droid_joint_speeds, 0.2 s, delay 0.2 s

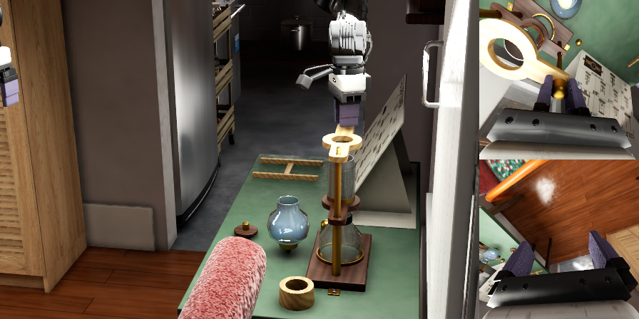R joints 65 11 -74 82 64 -97 67, 537 13 379, 0 0 -100, 0 -100 0, 94. L joints -49 52 46 100 64 -85 -71, 189 670 304, 0 1 -100, -80 -60 -1, 24. Torso joints 537. Base. Camera 1733 1199 845, -83 -42 -36, -44 90 -3

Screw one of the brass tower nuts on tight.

[0.00, 0.00, 0.00, 0.00, 0.00, 0.00, 0.00, 0.00, 0.03, -0.02, 0.01, -0.01, 0.00, -0.02, -2.07, 0.86, -0.001, 0.000, 0.000, 0.00]
